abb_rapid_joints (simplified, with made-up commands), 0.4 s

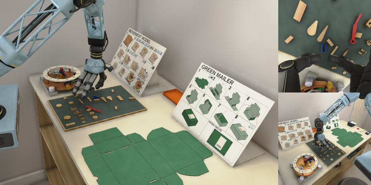R joints -2 45 47 110 -42 51 -148, 533 360 63, -8 -6 -100, -76 -64 10, 16, tips 0 -21 158, 30 124 157, 0 18 160, -30 124 157. Torso joints 524. Base. Camera 290 -1028 804, 29 83 -47, 95 -31 5
MoveAbsJ [-1.7,45.1,47.5,110.0,-41.9,50.9,-147.8], v10, fine, tool0;
g_MoveTo 16.0;
Set_thumb [0.0,-21.2,158.1];
Set_index [30.3,124.4,157.1];
Set_middle [0.0,18.0,160.1];
Set_ring [-30.3,124.3,157.1];
Set_torso [523.8];
Set_base [0.0,0.0,0.0];

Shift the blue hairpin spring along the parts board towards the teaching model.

MoveAbsJ [-2.2,45.8,46.8,110.1,-42.7,50.0,-147.3], v30, fine, tool0;
g_MoveTo 16.1;
Set_thumb [0.0,-21.1,158.2];
Set_index [30.3,124.3,157.1];
Set_middle [0.0,18.2,160.1];
Set_ring [-30.3,124.2,157.1];
Set_base [0.1,0.0,0.0];
